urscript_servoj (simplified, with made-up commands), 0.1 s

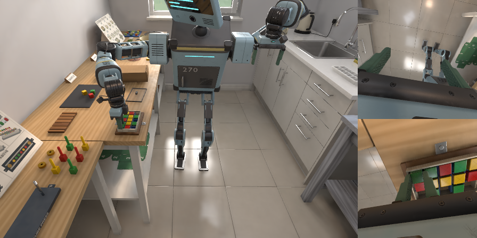R joints -49 127 67 84 -81 80 -64, 560 -384 42, -2 -2 -100, -100 -6 2, 24. L joints 30 129 27 122 -43 90 -140, 332 320 299, 0 0 -100, 0 -100 0, 110. Torso joints 395. Base. Camera 1331 -51 675, -80 -5 -60, -6 100 1
right: servoj([-0.8567, 2.2198, 1.1714, 1.4705, -1.4144, 1.4006, -1.1251])
right: rq_move(198)
left: servoj([0.5216, 2.2468, 0.4643, 2.1227, -0.7481, 1.5690, -2.4371])
left: rq_move(0)
set_torso([0.395])
set_base([0.000, 0.000, 0.0000])

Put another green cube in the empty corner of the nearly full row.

right: servoj([-0.8586, 2.2208, 1.1707, 1.4680, -1.4139, 1.3989, -1.1267])
right: rq_move(163)
left: servoj([0.5196, 2.2479, 0.4649, 2.1212, -0.7480, 1.5684, -2.4378])
